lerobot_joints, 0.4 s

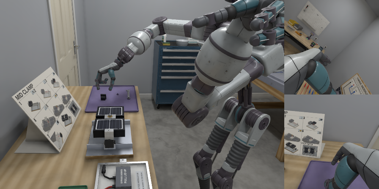R joints 110 79 -115 116 41 -40 101, 667 -405 111, 22 38 -90, 87 -49 0, 35, tips 22 20 153, 22 96 155, 8 54 93. L joints 71 -3 30 130 -28 -89 57, 637 526 578, 97 7 -24, 7 -100 -1, 119, tips 21 14 152, 30 -130 154, 6 -130 154. Torso joints 526. Base. Camera 941 859 612, -36 -85 -39, -93 38 3
{"right_j1.pos": 110.5, "right_j2.pos": 79.3, "right_j3.pos": -115.5, "right_j4.pos": 115.8, "right_j5.pos": 40.6, "right_j6.pos": -40.2, "right_j7.pos": 100.7, "right_grip.pos": 29, "right_thumb_x.pos": 21.9, "right_thumb_y.pos": 19.9, "right_thumb_z.pos": 153.2, "right_index_x.pos": 21.8, "right_index_y.pos": 95.7, "right_index_z.pos": 154.9, "right_middle_x.pos": 8.4, "right_middle_y.pos": 54.2, "right_middle_z.pos": 93.1, "left_j1.pos": 71.5, "left_j2.pos": -3.5, "left_j3.pos": 29.8, "left_j4.pos": 130.0, "left_j5.pos": -28.2, "left_j6.pos": -89.2, "left_j7.pos": 57.4, "left_grip.pos": 100, "left_thumb_x.pos": 21.5, "left_thumb_y.pos": 13.6, "left_thumb_z.pos": 151.9, "left_index_x.pos": 29.9, "left_index_y.pos": -129.6, "left_index_z.pos": 153.6, "left_middle_x.pos": 5.8, "left_middle_y.pos": -130.1, "left_middle_z.pos": 154.5, "t1.pos": 526.1, "forward.pos": 0.0, "left.pos": 0.0, "turn_left.pos": 0.0}

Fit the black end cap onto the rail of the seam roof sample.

{"right_j1.pos": 107.1, "right_j2.pos": 83.7, "right_j3.pos": -117.7, "right_j4.pos": 106.6, "right_j5.pos": 52.9, "right_j6.pos": -19.7, "right_j7.pos": 82.6, "right_grip.pos": 29, "right_thumb_x.pos": 21.8, "right_thumb_y.pos": 19.5, "right_thumb_z.pos": 153.2, "right_index_x.pos": 21.7, "right_index_y.pos": 95.9, "right_index_z.pos": 154.9, "right_middle_x.pos": 8.3, "right_middle_y.pos": 54.2, "right_middle_z.pos": 93.7, "left_j1.pos": 71.4, "left_j2.pos": -3.4, "left_j3.pos": 29.9, "left_j4.pos": 129.9, "left_j5.pos": -28.2, "left_j6.pos": -89.1, "left_j7.pos": 57.4, "left_grip.pos": 100, "left_thumb_x.pos": 21.3, "left_thumb_y.pos": 13.5, "left_thumb_z.pos": 151.9, "left_index_x.pos": 29.9, "left_index_y.pos": -129.5, "left_index_z.pos": 153.6, "left_middle_x.pos": 5.8, "left_middle_y.pos": -130.0, "left_middle_z.pos": 154.5, "t1.pos": 526.4, "forward.pos": 0.1, "left.pos": -0.1, "turn_left.pos": 0.0}
